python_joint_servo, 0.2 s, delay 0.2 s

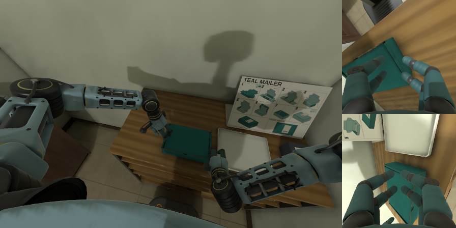R joints 81 31 -137 134 2 -91 -50, 370 -121 975, 75 0 -66, -66 1 -75, 11, tips 19 -16 129, 19 11 128, -19 11 128, -19 -11 128. L joints 80 45 -106 103 86 -62 -62, 429 137 966, -5 -19 -98, 50 85 -19, 33, tips 18 14 129, 19 -35 131, -19 -34 131, -19 13 128. Torso joints 853. Base. Camera 127 19 1545, 59 14 -79, 23 -97 0
right.servo_j([1.406, 0.540, -2.393, 2.336, 0.035, -1.581, -0.880])
right.gripper.move(0.011)
right.move_thumb(0.019, -0.016, 0.129)
right.move_index(0.019, 0.011, 0.128)
right.move_middle(-0.019, 0.011, 0.128)
right.move_ring(-0.019, -0.011, 0.128)
left.servo_j([1.399, 0.790, -1.853, 1.806, 1.494, -1.073, -1.083])
left.gripper.move(0.033)
left.move_thumb(0.018, 0.014, 0.129)
left.move_index(0.019, -0.035, 0.131)
left.move_middle(-0.019, -0.034, 0.131)
left.move_ring(-0.019, 0.013, 0.128)
torso.move(0.853)
base.move(0.000, 0.000, 0.000)

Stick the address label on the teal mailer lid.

right.servo_j([1.316, 1.089, -2.524, 2.362, -0.567, -1.382, -0.978])
right.gripper.move(0.024)
right.move_thumb(0.019, -0.020, 0.131)
right.move_index(0.019, 0.020, 0.131)
right.move_middle(-0.019, 0.020, 0.132)
right.move_ring(-0.019, -0.020, 0.132)
left.servo_j([1.435, 0.673, -1.846, 1.737, 1.512, -1.145, -1.320])
left.gripper.move(0.023)
left.move_thumb(0.018, 0.019, 0.131)
left.move_index(0.019, -0.019, 0.131)
left.move_middle(-0.019, -0.020, 0.131)
left.move_ring(-0.019, 0.019, 0.131)
